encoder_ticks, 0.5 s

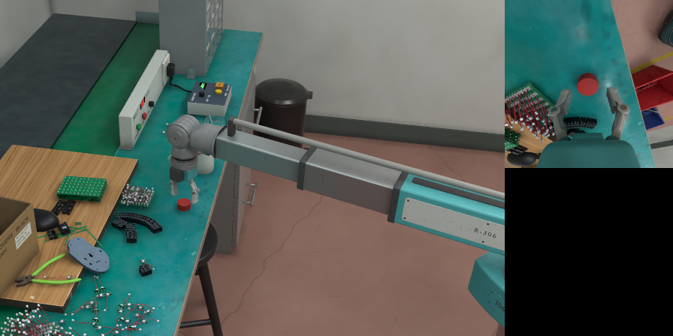R joints 63 199 199 0 -90 -84, 445 -784 36, 0 1 -100, -35 94 1, 52. Torso joints 481. Camera 1305 529 1156, -53 -65 -55, -79 61 5
2768,199,199,2050,1021,1093,52,481

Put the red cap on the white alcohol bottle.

2768,199,199,2051,1020,1093,52,461
